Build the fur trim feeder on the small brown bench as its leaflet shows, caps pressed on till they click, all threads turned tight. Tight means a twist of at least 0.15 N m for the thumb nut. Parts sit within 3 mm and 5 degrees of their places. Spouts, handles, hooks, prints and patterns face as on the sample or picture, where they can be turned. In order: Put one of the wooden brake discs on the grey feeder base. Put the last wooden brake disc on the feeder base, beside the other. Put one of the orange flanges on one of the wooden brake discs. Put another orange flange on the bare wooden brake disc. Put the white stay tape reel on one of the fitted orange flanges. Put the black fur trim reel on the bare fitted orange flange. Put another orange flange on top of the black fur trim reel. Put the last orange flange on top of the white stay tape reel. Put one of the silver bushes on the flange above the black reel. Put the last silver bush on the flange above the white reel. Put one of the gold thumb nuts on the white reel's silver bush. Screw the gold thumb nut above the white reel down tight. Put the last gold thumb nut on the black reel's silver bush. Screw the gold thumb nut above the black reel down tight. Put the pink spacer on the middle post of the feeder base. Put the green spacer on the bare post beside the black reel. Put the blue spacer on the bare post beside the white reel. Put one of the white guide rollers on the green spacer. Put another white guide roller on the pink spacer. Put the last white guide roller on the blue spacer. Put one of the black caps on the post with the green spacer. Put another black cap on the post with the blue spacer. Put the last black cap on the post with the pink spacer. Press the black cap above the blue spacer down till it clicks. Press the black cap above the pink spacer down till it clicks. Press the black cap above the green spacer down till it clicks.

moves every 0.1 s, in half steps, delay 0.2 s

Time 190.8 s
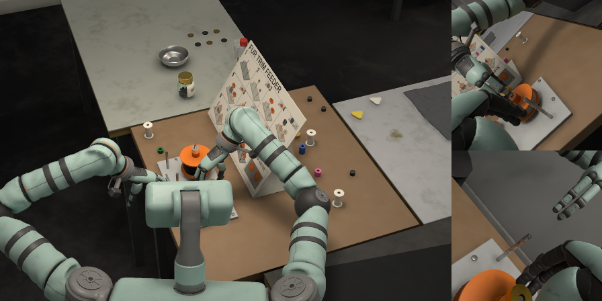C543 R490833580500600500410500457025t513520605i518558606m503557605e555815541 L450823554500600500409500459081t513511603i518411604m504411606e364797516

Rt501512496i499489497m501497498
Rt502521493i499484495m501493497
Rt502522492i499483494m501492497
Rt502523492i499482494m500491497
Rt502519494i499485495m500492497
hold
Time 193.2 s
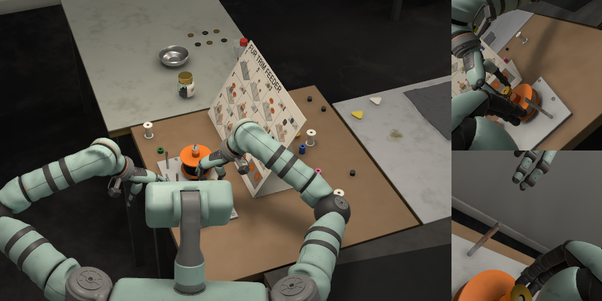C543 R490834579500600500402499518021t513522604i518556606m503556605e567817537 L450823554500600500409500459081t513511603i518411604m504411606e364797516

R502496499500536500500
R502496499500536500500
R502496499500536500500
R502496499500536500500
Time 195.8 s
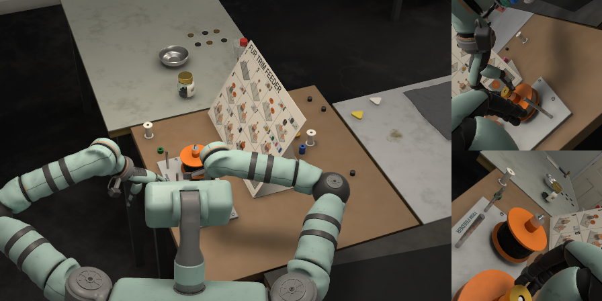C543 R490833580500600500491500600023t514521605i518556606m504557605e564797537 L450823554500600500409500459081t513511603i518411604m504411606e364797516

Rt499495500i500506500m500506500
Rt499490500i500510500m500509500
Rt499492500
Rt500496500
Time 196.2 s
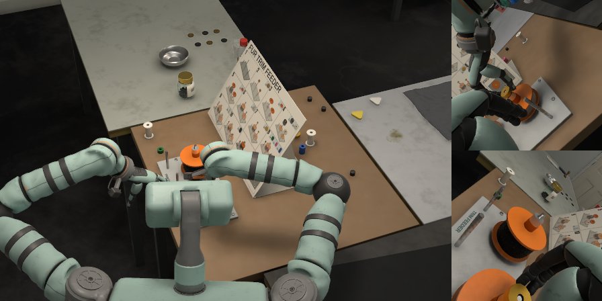C543 R490833580500600500491500600029t514518605i517560606m504560605e564797537 L450823554500600500409500459081t513511603i518411604m504411606e364797516

Rt500499500m500502500
hold
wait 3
R501496497500496500500
R501496497500476500500
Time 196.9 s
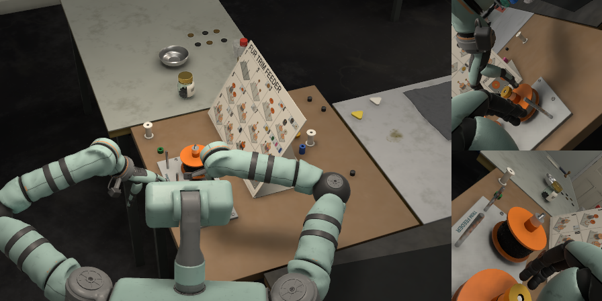C543 R490833580500600500491500600045t513511605i518568606m504568605e564797537 L450823554500600500409500459081t513511603i518411604m504411606e364797516

R501496497500454500500
R503498496501440502500
R503498496501432502500
R501498497500422500500
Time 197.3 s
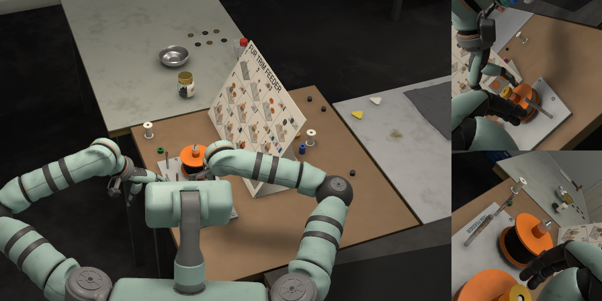C543 R490833580500600500473500596045t513511605i518568606m504568605e567801536 L450823554500600500409500459081t513511603i518411604m504411606e364797516

R501498497500412500500
R504496498500406500500e492552506
R504496498503404501500
R502498499503404501500
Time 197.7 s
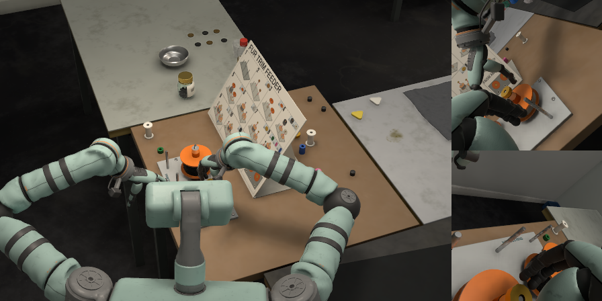C543 R490833579500600499425500566045t513511605i518568606m504568605e572811535 L450823554500600500409500459081t513511603i518411604m504411606e364797516

R501496497502408499500
R500496496502418499500
R501496497500426500500
R501498497500436500500
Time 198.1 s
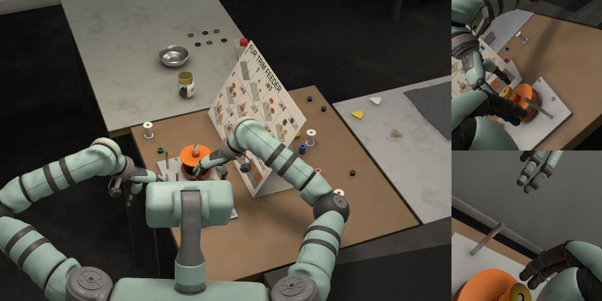C543 R490833580500600500400500500045t513511605i518568606m504568605e565817539 L450823554500600500409500459081t513511603i518411604m504411606e364797516

R501498497502446499500
R501496497502468499500
R501496497
hold
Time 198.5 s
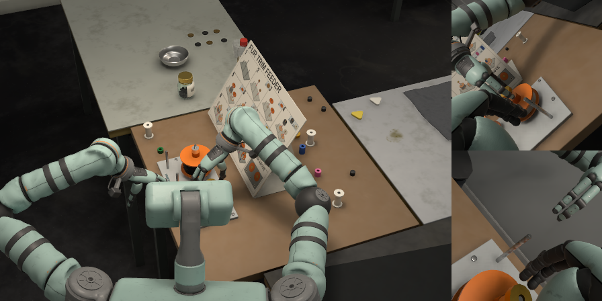C543 R490833580499600500414500450045t513511605i518568606m504568605e553814542 L450823554500600500409500459081t513511603i518411604m504411606e364797516

hold
Rt500506500i500495500m500494500
Rt500512500i500489500m500489500
Rt500512500i500488500m500488500
Rt500512500i500488500m500489500
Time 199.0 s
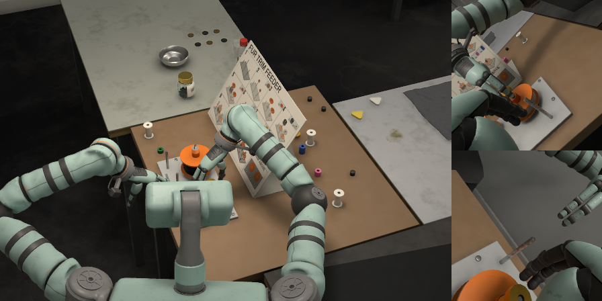C543 R490833580500600500414500448043t513512605i518567606m504567605e553814542 L450823554500600500409500459081t513511603i518411604m504411606e364797516

Rt500499500m500495500
Rt500504499i500496499m500498499
Rt501514496i500491497m500496498
Rt502523492i499487495m500494497
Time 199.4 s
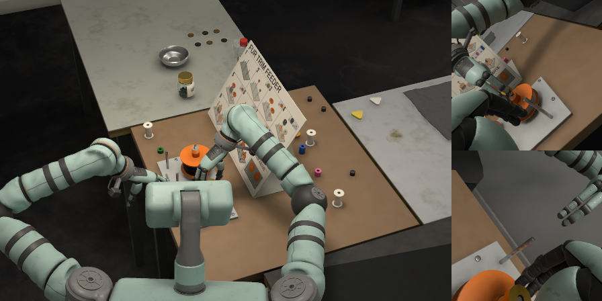C543 R490833580500600500414500449023t513520605i518556607m503556606e553814542 L450823554500600500409500459081t513511603i518411604m504411606e364797516

Rt502521493
Rt501516495i499489496m500495498
R503496496500508500500
R503496496500522500500
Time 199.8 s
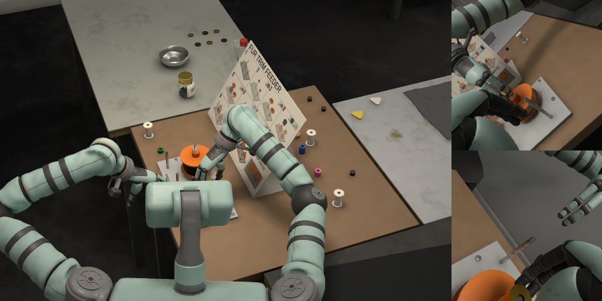C543 R490833580500600500414500449021t513522604i518556606m503556605e553814542 L450823554500600500409500459081t513511603i518411604m504411606e364797516

R503496496500532500500
R501496497500536500500
R502496499500538500500m501494498
R502496499501538502500t505519494i499487496m501493497
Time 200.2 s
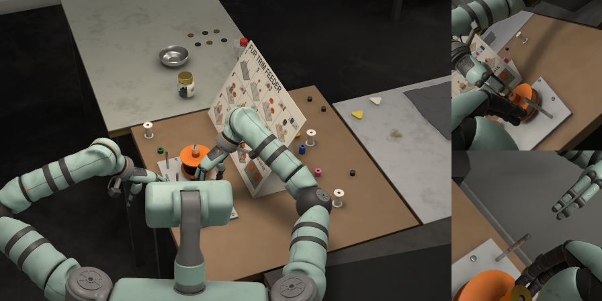C543 R490833579500600500408500461021t511522604i518555605m503556605e557815541 L450823554500600500409500459081t513511603i518411604m504411606e364797516

R502496499501536502500t506521493i499486495m501492497
R502496499500536500500t507522493
R502496499500538500500i498486495
R502496499500538500500
